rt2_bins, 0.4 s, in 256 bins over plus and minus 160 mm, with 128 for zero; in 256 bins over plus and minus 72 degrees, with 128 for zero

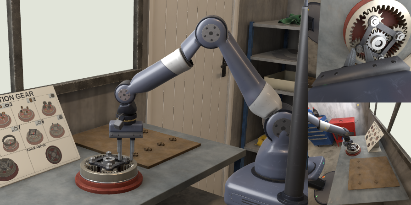R 494 252 85, 0 0 -100, 75 66 0, 27. Base. Camera -532 1414 673, 60 -76 -25, -78 -62 2

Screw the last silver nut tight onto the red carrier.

0 128 128 128 128 128 174 255 128 128 128
